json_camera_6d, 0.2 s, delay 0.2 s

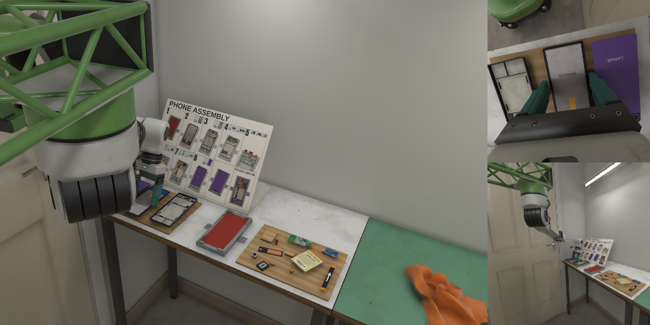R -326 115 1302, -21 96 19, -88 -27 38, 76. Base. Camera 1597, 6 -87 -50
{"arm": {"position": [-0.326, 0.115, 1.302], "rotation": [-0.417, 0.088, -0.904, -0.883, -0.274, 0.381], "gripper": 0.076}, "base": [0.000, 0.000, 0.000]}

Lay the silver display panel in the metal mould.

{"arm": {"position": [-0.326, 0.111, 1.299], "rotation": [-0.415, 0.082, -0.906, -0.883, -0.278, 0.379], "gripper": 0.074}, "base": [0.000, 0.000, 0.000]}
